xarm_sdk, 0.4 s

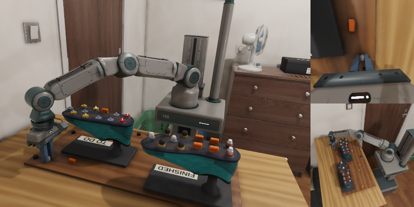R 669 -371 844, -1 0 -100, 100 4 -1, 15. Base. Camera 1203 183 1334, -89 -27 -36, -31 95 6
arm.set_servo_cartesian([668.9, -370.9, 844.3, -179.4, -0.1, 92.3])
arm.set_gripper_position(112)
base.move(0.0, 0.0, 0.0)

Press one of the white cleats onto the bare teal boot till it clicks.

arm.set_servo_cartesian([670.2, -376.9, 875.0, -179.4, -0.2, 92.3])
arm.set_gripper_position(2)
base.move(-0.1, 0.0, 0.0)
